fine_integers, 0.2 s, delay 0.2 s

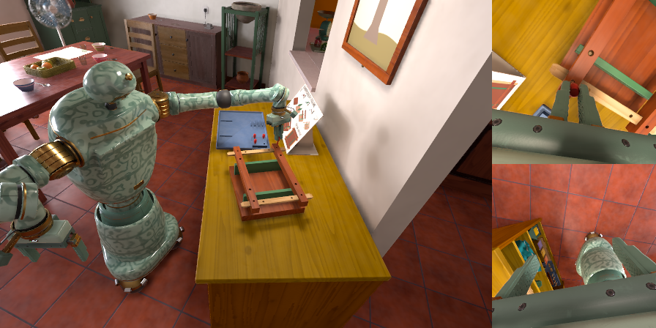R 387 -425 230, 0 0 -100, -86 -51 0, 110. L 642 469 187, 18 -10 -98, -50 -87 0, 14. Base. Camera 937 -519 851, -32 70 -64, 88 47 6
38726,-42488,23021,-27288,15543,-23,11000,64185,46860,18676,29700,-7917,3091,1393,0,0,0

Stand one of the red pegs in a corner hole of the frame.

38734,-42528,23000,-27284,15544,-24,11000,64153,46858,18145,29657,-7909,3079,0,10,-6,-1
